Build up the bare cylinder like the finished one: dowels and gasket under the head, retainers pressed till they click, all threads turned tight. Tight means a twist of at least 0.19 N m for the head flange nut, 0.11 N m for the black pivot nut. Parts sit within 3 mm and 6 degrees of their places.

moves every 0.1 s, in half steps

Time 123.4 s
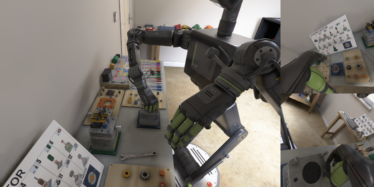C534 R519638415502600496564496423000t517541605i520550607m506544567r490542559l478541554e495566504 L534577325500600501594500533096t515512623i521394624m504394625r487393622l472396602e610576306

R503510504502500500500m500500497r500501497l500501498
Rl500501498
Rm500501498
Rm500501498r499501499
R501512504
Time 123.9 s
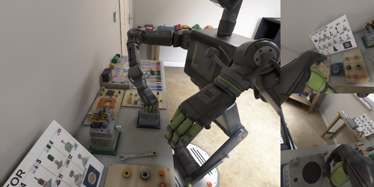C534 R519638415502600497563496423000t517542605i519551607m506545563r490543557l478542551e495566504 L534577325500600501594500533096t515512623i521394624m504394625r487393622l472396602e610576306

R499512506
R497514506
R497518506i506476478
R499518506
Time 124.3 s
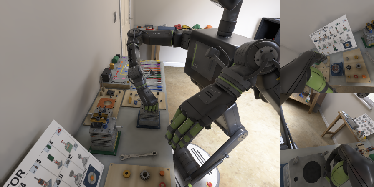C534 R518639415502600497564496423000t517542605i519551607m506545563r489543556l478542551e495567504 L534577325500600501594500533096t515512623i521394624m504394625r487393622l472396602e610576306

R499520506
R499522506
R499526506
hold
Ri506476479
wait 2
Rt505523483i505478482m500500501
Rt503511493i502491492m500498503r500500502l500500501
Rt501495501i499507500m500500506r501498507l501498504
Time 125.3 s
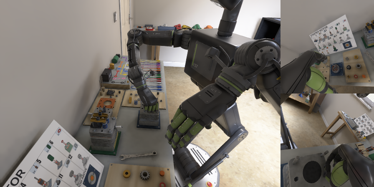C534 R518639415502600496563496423000t517542604i520551606m506544564r490543557l478542552e495567505 L534577325500600501594500533096t515512623i521394624m504394625r487393622l472396602e610576306

Rt500489502i498513501m500499506r500498505l501498505
Rt500488504i498512503m500500505r500499503
Ri498511505m500500502r500500502
Rt500490507m500500502l500500502
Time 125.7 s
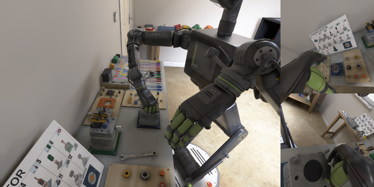C534 R518641415502600497563496423001t517537600i518563607m506543570r490541562l479540556e495568504 L534577325500600501594500533096t515512623i521394624m504394625r487393622l472396602e610576306

Rt501489507i500501501m500500502r500500502
R503512508t501488508i500499500m500500504r500500502l500500502
Rt501488509r500500502
R501504508t501488509
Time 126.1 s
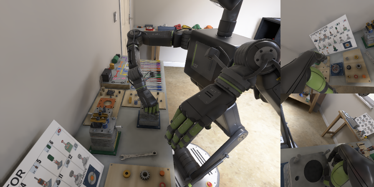C534 R518641415502600497563496423009t518530605i518563607m506543574r490541565l478540558e495568504 L534577325500600501594500533096t515512623i521394624m504394625r487393622l472396602e610576306

R501486506t500498503r500499501l501499501
R501472506t500505498i501494497m500500499r500499499l501499500
R501458504t500514493i502489495m500500497r500500497l500500498e501474506
R502448502t500502498i500501500m500501500r500500501l500500501
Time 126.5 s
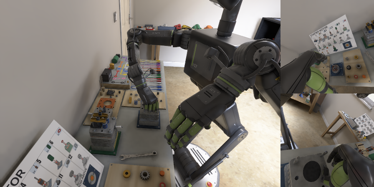C534 R518636416502600497564497423003t518533605i519558605m506543573r490540565l479539558e496565506 L534577325500600501594500533096t515512623i521394624m504394625r487393622l472396602e611575306

R502440502m500500501l500500501
R501448520r500500502
R499462551500498500500
R496486579e526496573
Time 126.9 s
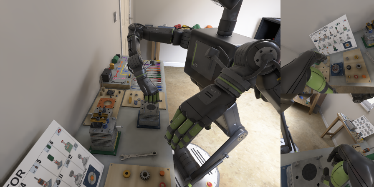C534 R518625420502600497564497423008t518530606i518563607m506543574r490540566l479539559e497560512 L534577325500600501594500533096t515512623i521394624m504394625r487393622l472396602e611575306

R496512593500498500500e533506582 Le498502500
R497526597e539518586
R494528596500496500500e543516581
R497534597e551518580
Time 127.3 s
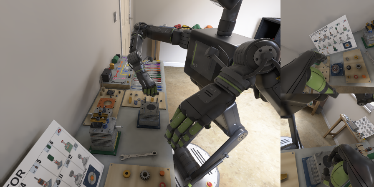C534 R516630441501600497565497424009t518530606i518564607m506543574r490540566l479539559e506563531 L534577326500600501594500533096t515512623i521394624m504394625r487393622l472396602e611575306

R496530595500498500500e554512572
R497532597500496500500e557510567
R497530597
R497530597
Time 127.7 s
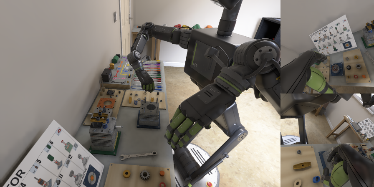C534 R515637462501600496567496426009t518530606i518564607m506543574r490540566l479539559e519565546 L534577325500600501594500533096t515512623i521394624m504394625r487393622l472396602e611575306

R496530595502498500500
R496530595502496500500
R494530594500496500500
R496534579
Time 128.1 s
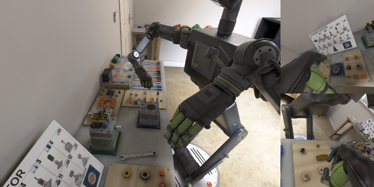C534 R514644483502600496568496427009t518530606i518564607m506543574r490540566l479539559e532566556 L534577326500600501594500533096t515512623i521394624m504394625r487393622l472396602e611575306

R499540555
R500540530502498500500
R500536512
R500524500
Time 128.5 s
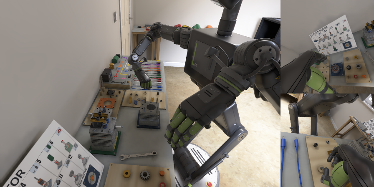C534 R513653491502600497569496428009t518530606i518564607m506543574r490540566l479539559e534567557 L534577326500600501594500533096t515512623i521394624m504394625r487393622l472396602e611575306

hold
R502500500
hold
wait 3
R502498498
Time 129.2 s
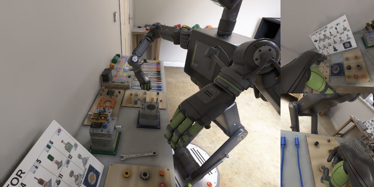C534 R513654491502600497569497428009t518530606i518564607m506543574r490540566l479539559e533568556 L534577326500600501594500533096t515512623i521394624m504394625r487393622l472396602e611575306

hold
hold
hold
R500506502
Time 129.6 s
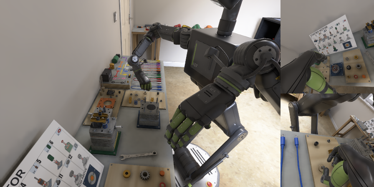C534 R513654490502600497569497428009t518530606i518564607m506543574r490540566l479539559e533568556 L534577326500600501594500533096t515512623i521394624m504394625r487393622l472396602e611575306

R500516502
R500520500
R500520500500502502500
R502518502
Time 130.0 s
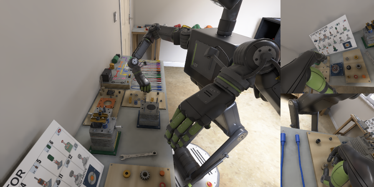C534 R513659490501600497568497427009t518530606i518564607m506543574r490540566l479539559e531569555 L534577326500600501594500533096t515512623i521394624m504394625r487393622l472396602e611575306

R502514502500500500500
R502508500
hold
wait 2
Rt499504501i500496501
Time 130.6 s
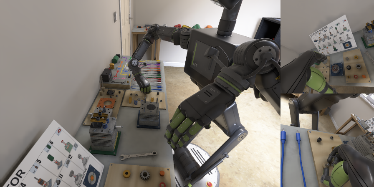C534 R513660490502600497569497427009t518530606i518564607m506543574r490540566l479539559e530570554 L534577326500600501594500533096t515512623i521394624m504394625r487393622l472396602e611575306

hold
Rt500504500i501495500
Rt500503500i500494500
Ri500495500
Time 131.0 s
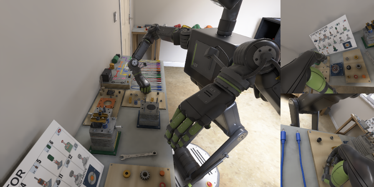C534 R513660490502600497569497427002t517534606i519558608m506543574r490540566l479539559e530570554 L534577326500600501594500533096t515512623i521394624m504394625r487393622l472396602e611575306

Rt500497500i500495500
Rt500498499i500499499
Rt501501499i501497498m500500499r500500499l500500499
Rt501504498i501496497m500500497r500500497l501500497
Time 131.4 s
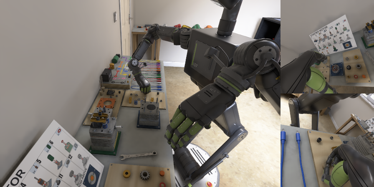C534 R513660490502600497569497427001t517533606i519556608m506543574r490540566l479539559e530570554 L534577326500600501594500533096t515512623i521394624m504394625r487393622l472396602e611575306

hold
Rt500504498i501495497m500500497r500500497
Rt500503499m500500497r500500497l501500498
Rm500500497l500500498
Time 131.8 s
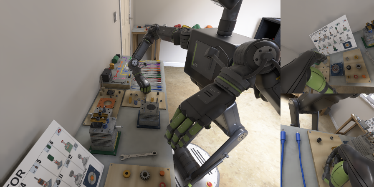C534 R513660490502600497569497427000t518536605i519555608m506543570r490540562l479539556e530570554 L534577325500600501594500533096t515512623i521394624m504394625r487393622l472396602e611575306

Ri501494497m500500497r500500497l500500498
Rm500500497r500500497l500500498
R500494502m500500497l500501498
R500488502m500500497r500501497l500501498
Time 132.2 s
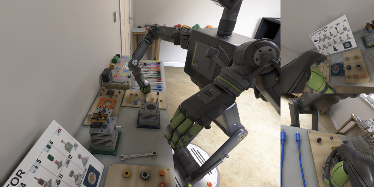C534 R513660490502600497569497427000t518536605i519555608m506544566r490540559l479539553e530569555 L534577325500600501594500533096t515512623i521394624m504394625r487393622l472396602e611575306

R500482502m500500497l500501498
R500480502m500501498
R500478502
R502474500i500496498r499502499l500501499
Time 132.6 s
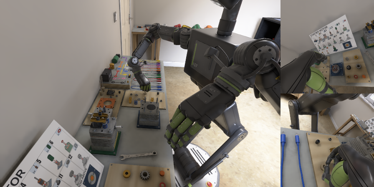C534 R513656491502600497568497427000t518535606i519554607m506544563r490541557l479540552e532568556 L534577326500600501594500533096t515512623i521394624m504394625r487393622l472396602e611575306

R502476500r499502500l500501500
hold
Rt500503499m500500501
R502498500t500502500i501498499m500500502r500500501l501499502
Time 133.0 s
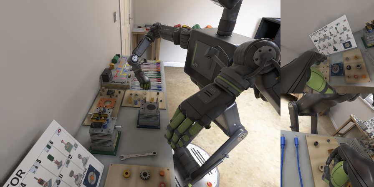C534 R513653491502600497569497427000t518535606i519554608m507544563r490543557l478541552e533568557 L534577326500600501594500533096t515512623i521394624m504394625r487393622l472396602e611575306

Rm500500503r500499502
R502490500m500500503r500499502l501499502
R503478496r500499502
R504468485498500500500
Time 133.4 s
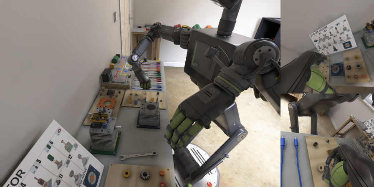C534 R513651490502600497569497427000t518535606i520554608m506544567r490541559l479540554e534567557 L534577326500600501594500533096t515512623i521394624m504394625r487393622l472396602e611575306

R506462467496502501500
R507462447496502501500e483494492
R509464428496502501500e467492482
R511464418494504501500
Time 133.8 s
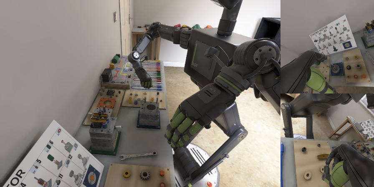C534 R514643479501600494568495427000t518535606i520554608m506544567r490541560l479540554e530566555 L534577326500600501594500533096t515512623i521394624m504394625r487393622l472396602e611575306

R513464414492504501500
R513464412492504501500
R513464412492504501500
R513464414492504501500e450490456
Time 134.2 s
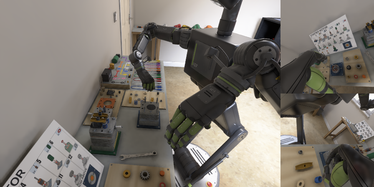C534 R517636460500599489566492425000t518535606i520554608m506544567r490541560l479540554e521566548 L534577325500600501594500533096t515512623i521394624m504394625r487393622l472396602e611575306

R513464412492504501500
R513466414492504501500
R513470416492504501500
R512490434494504501500
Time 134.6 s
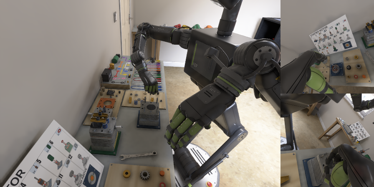C534 R519629440500599484563488424000t518535606i520554608m506544567r490541560l479540554e510564536 L534577325500600501594500533096t515512623i521394624m504394625r487393622l472396602e611575306

R507522463496502501500
R502542488e487516481
R502538500e492510489
R502524502e497510496 Le498498500
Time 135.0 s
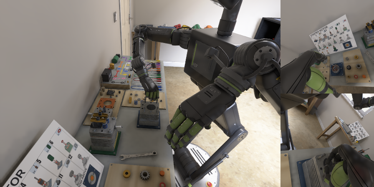C534 R520635435499599483563487423000t518535606i520554608m506544567r490541560l479540554e506566531 L534577325500600501594500533096t515512623i521394624m504394625r487393622l472396602e611575306

R500510502e500508500
hold
hold
hold
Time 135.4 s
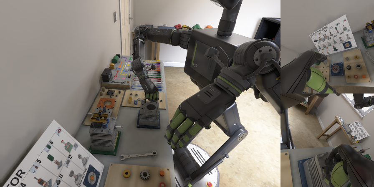C534 R520637435499598483563487423000t518535606i520554608m506544567r490541560l479540554e506567531 L534577325500600501594500533096t515512623i521394624m504394625r487393622l472396602e611575306

R502500502502500500500
R502502502504498499500
R500502502506498497500
R500502502506500497500
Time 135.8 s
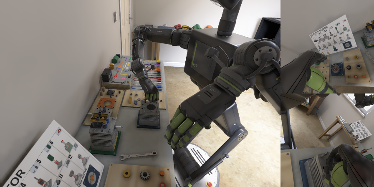C534 R520638435501599486563488423000t518535606i520554608m506544567r490541560l479540554e505567529 L534577325500600501594500533096t515512623i521394624m504394625r487393622l472396602e611575306

R500502502504500499500
R503504504
R503506504
R502506502
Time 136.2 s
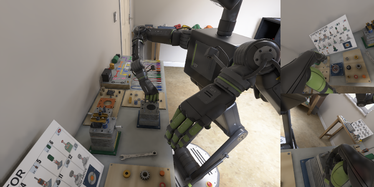C534 R520639435501599487563489423000t518535606i520554608m506544567r490541560l479540554e505567528 L534577325500600501594500533096t515512623i521394624m504394625r487393622l472396602e611575306

R500504502
hold
R500496502
R500494502t501503499
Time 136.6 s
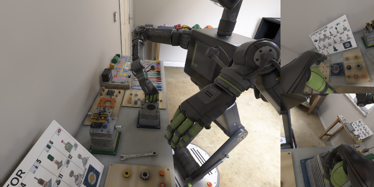C534 R520639435501599487563490423000t518535606i520554608m506544567r490541560l479540554e505568528 L534577325500600501594500533096t515512623i521394624m504394625r487393622l472396602e611575306

Rt501502499
R502496502i500498499
Rm500500501l500500501
Ri500497499
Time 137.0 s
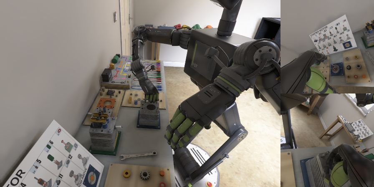C534 R520639435501599487563489423000t518535606i519554608m506544567r490541560l479540554e505567528 L534577325500600501594500533096t515512623i521394624m504394625r487393622l472396602e611575306

hold
hold
R500500502
R500502502
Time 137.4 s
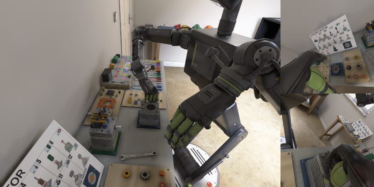C534 R520639435501599487563490423000t518535606i519554608m507544568r490541560l478540555e505567529 L534577325500600501594500533096t515512623i521394624m504394625r487393622l472396602e611575306

R502504502
R502504502
R502504502
hold
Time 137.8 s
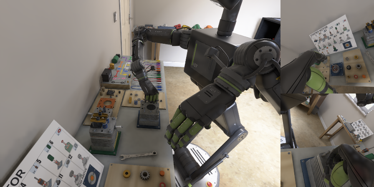C534 R520640435501599487563489423000t518535606i519554608m507544568r490541560l478540555e505568528 L534577325500600501594500533096t515512623i521394624m504394625r487393622l472396602e611575306

Rt500504498i500497498m500500499l500500499
Rr500501499
Rt500503499
Rt500501500i500499500r500500499
Rt500499500i500501500m500500501r500499501l500500501
Rt500496500i500503500
Rt500494502i500506500
Rt500492502i499510500m500500502r500500502l501500502
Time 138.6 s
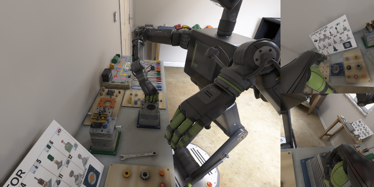C534 R520640435501599487563489423004t518531606i519557608m507544568r490541560l478540555e505568528 L534577325500600501594500533096t515512623i521394624m504394625r487393622l472396602e611575306

Rt500498500m500499505r500500503l501499503
hold
Rm500500504r500500502l500499503
Rr500500502
Rr500500502
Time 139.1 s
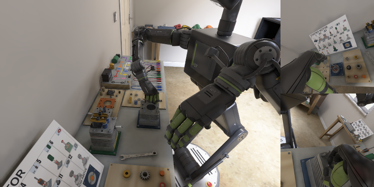C534 R520640435501599487563489423010t518529606i518565608m507544573r490541564l478539559e505568528 L534577325500600501594500533096t515512623i521394624m504394625r487393622l472396602e611575306

R500492502i500499500
R500488502m500500501r500499501
R502486500502500500500
R502486500506500499500
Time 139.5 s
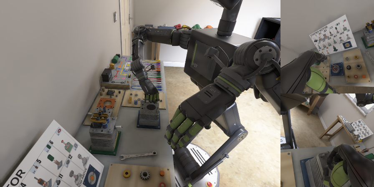C534 R520638435501599488563490423010t518529606i518564608m507544574r490540566l478539559e505567528 L534577325500600501594500533096t515512623i521394624m504394625r487393622l472396602e611575306

R500486500508500499500
R498488500508500501500
R500490500510500501500
R502490500510498501500
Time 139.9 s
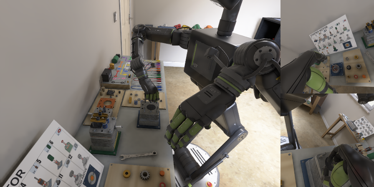C534 R520636435501600494563495423010t518529606i518564608m507544574r490540566l478539559e503564526 L534577325500600501594500533096t515512623i521394624m504394625r487393622l472396602e611575306

hold
hold
R500498502
hold
Rt499505500i500495500
